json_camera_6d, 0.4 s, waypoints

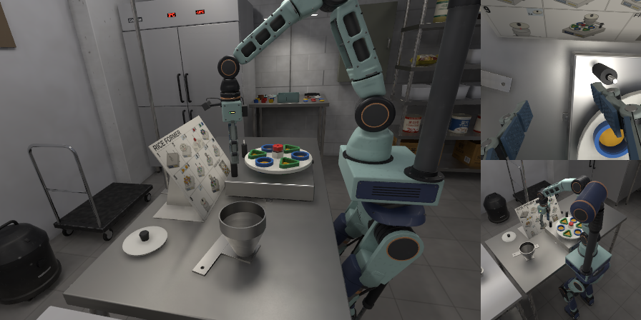R -22 -23 868, 5 92 39, -9 -39 92, 80. Base. Camera 502, -6 -92 -38
{"arm": {"position": [-0.022, -0.023, 0.868], "rotation": [-0.995, 0.079, -0.065, -0.090, -0.387, 0.918], "gripper": 0.080}, "base": [0.000, 0.000, 0.000]}

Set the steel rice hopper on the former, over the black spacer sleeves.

{"arm": {"position": [-0.014, 0.013, 0.782], "rotation": [-0.902, 0.207, -0.378, -0.428, -0.332, 0.841], "gripper": 0.116}, "base": [0.000, 0.000, 0.000]}
